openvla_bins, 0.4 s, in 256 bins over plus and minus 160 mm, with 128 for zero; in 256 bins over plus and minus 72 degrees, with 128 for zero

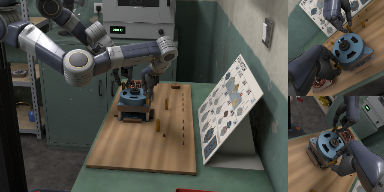R 15 -6 1329, -2 92 39, -38 -36 85, 5, tips 15 33 124, 15 62 124, 7 44 67, -10 40 59, -22 39 53. L -86 -53 1435, -2 92 40, -99 -7 11, 6, tips 14 -32 124, 16 -61 125, 6 -44 64, -10 -41 57, -22 -41 52. Base. Camera 643, 2 -92 -39

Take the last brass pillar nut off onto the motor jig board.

127 128 127 127 203 159 9 128 128 128 128 128 128 128 128 128 128 128 128 128 128 128 127 129 128 126 203 161 22 129 129 128 127 127 128 128 129 136 128 128 135 128 129 130 128 128 128
